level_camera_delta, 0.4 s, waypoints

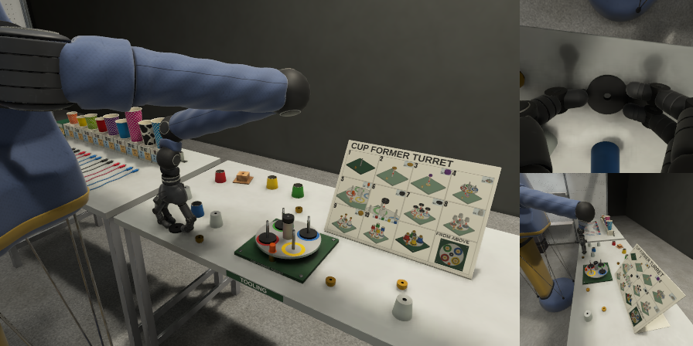R -303 703 1124, 0 100 0, -85 0 53, 46, tips 0 -35 161, 15 34 161, -15 33 161. Base. Camera 710, -1 40 91, 100 2 0

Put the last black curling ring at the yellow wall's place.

R500499500500500500485t500505496i500496498m500497498 B500500500
